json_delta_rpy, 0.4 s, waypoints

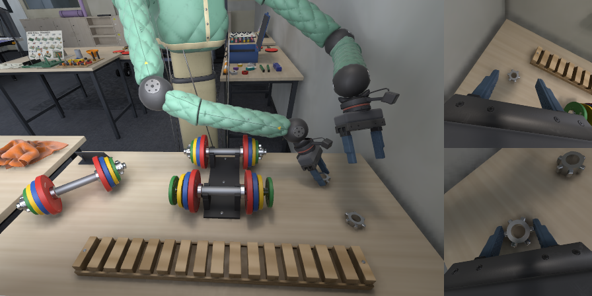R 781 328 818, 48 43 -77, 67 -75 0, 58. L 900 312 1010, 65 -4 -76, -6 -100 0, 74. Base. Camera 1212 -159 1365, -78 19 -59, 26 96 -3

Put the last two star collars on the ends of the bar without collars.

{"right": {"position": {"x": 0.1, "y": 0.5, "z": 6.1}, "rotation": {"roll": 0.1, "pitch": 0.0, "yaw": 0.0}, "grip": 0.44}, "left": {"position": {"x": -0.2, "y": -0.8, "z": -0.3}, "rotation": {"roll": -0.3, "pitch": 0.1, "yaw": 0.4}}}
